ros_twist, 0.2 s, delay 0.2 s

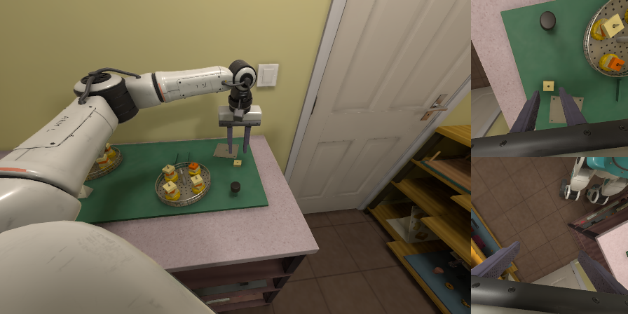R 400 -299 263, 0 0 -100, 0 100 0, 128. L 552 286 83, 9 9 -99, -59 81 2, 42. Base. Head 32 39. Camera 143 45 432, 66 41 -63, 52 -85 0

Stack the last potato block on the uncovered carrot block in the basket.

right_twist: {linear: {x: 0.000, y: 0.000, z: 0.000}, angular: {x: 0.00, y: 0.00, z: 0.00}}
right_gripper: {position: 0.128}
left_twist: {linear: {x: 0.019, y: 0.008, z: -0.064}, angular: {x: -0.14, y: 0.15, z: -0.29}}
left_gripper: {position: 0.042}
cmd_vel: {linear: {x: 0.000, y: 0.000}, angular: {z: 0.00}}
head: {pan: 0.00, tilt: 0.00}
